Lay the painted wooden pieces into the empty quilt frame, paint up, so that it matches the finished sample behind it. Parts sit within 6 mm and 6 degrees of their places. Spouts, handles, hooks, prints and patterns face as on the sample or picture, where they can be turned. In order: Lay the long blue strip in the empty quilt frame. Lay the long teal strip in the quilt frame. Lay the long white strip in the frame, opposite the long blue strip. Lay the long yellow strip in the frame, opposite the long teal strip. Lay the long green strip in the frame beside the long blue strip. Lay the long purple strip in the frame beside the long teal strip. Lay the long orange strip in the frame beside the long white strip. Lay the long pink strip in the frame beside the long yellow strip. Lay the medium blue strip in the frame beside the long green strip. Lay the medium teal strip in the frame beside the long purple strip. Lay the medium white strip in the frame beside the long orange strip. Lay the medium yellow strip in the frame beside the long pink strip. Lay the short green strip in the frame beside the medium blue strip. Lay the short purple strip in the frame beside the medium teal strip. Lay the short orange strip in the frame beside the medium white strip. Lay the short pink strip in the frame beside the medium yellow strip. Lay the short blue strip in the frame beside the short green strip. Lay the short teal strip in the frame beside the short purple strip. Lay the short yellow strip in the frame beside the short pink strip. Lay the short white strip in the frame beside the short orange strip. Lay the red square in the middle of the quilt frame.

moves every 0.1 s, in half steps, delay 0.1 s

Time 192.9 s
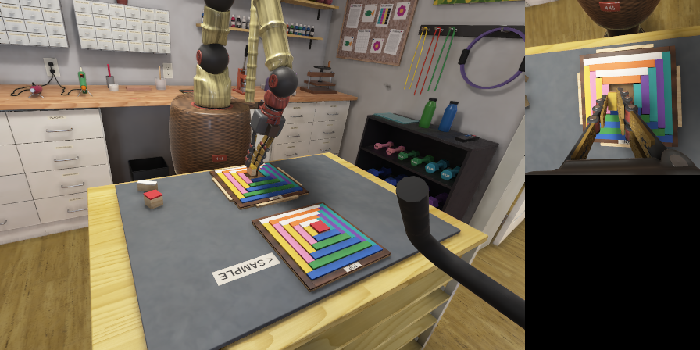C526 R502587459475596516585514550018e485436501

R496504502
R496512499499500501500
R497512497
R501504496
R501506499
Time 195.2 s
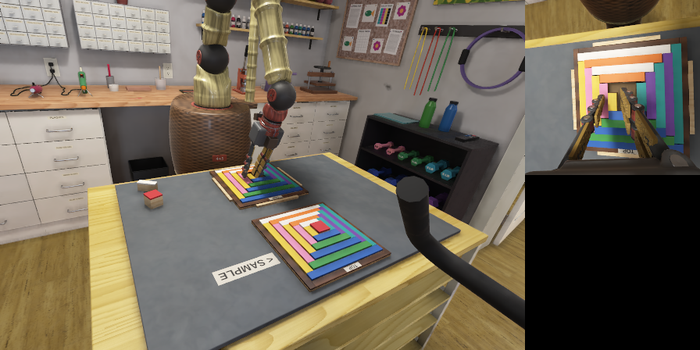C526 R501596459475595516585514550037e487441496

hold
hold
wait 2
R499496501
hold
hold
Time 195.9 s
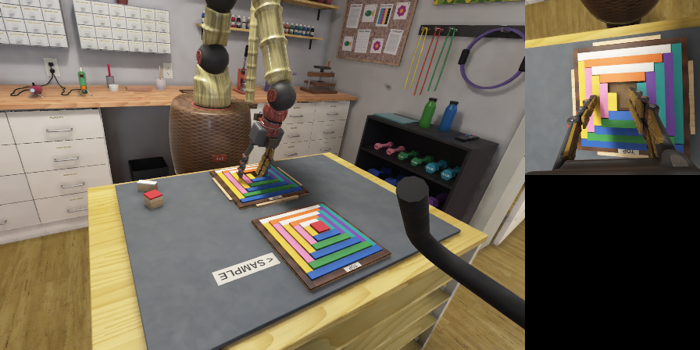C526 R501596459475595516585514551065e488441496

hold
R496492502
R494486500
R483474498499496499500
R466464493497490497500
R443462485497480494500
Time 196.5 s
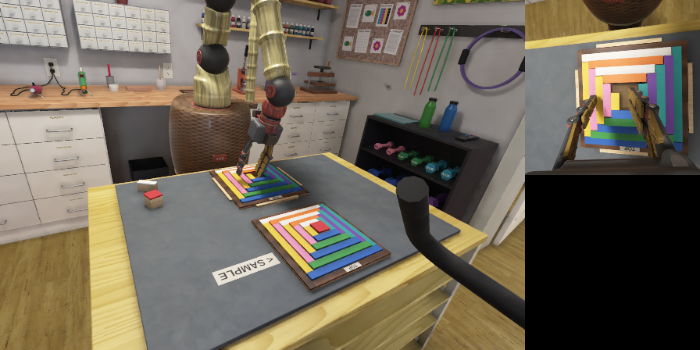C526 R499593458475596515584514552065e486439498

R417472477496470493500
R394486472495464490500
R380496467497458489500
R373502463497454489500
R370502463497454489500
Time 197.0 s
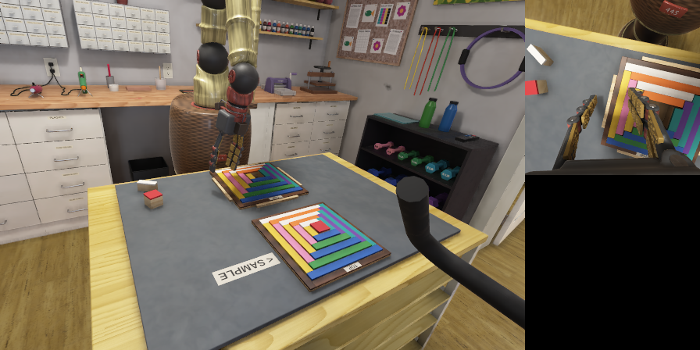C526 R475588451481598505566508575065e471432501

R372502464497454489500
R372502464498454487500
R373506466501454487500
R374508464502456489500
R387510468501460490500
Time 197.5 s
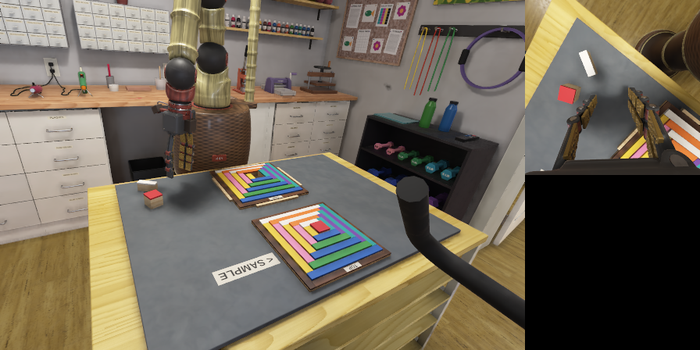C526 R442590441494600500530502595065e450431497

R406510475501466493500
R433510484501474496500
R460506490501484499500
R481502496500492500500
R494498500499498501500
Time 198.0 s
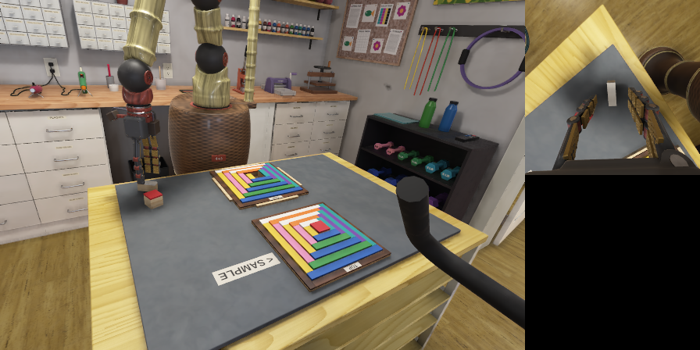C526 R423593436501600501507499600065e436435491

hold
hold
hold
hold
R504498501
hold
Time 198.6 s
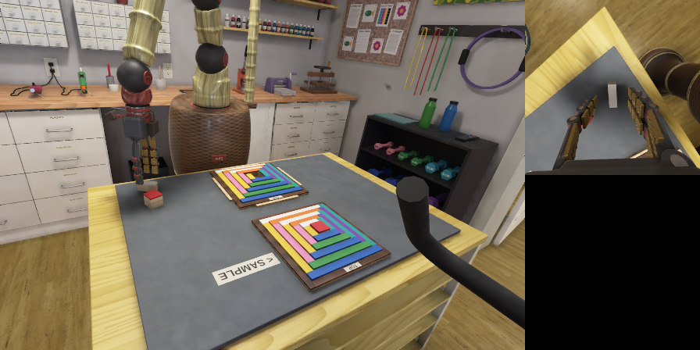C526 R422593435500600501507499600065e435435491

hold
hold
R500508503500500500460
R502518504500498500460
R502518504500498500460
R501508501
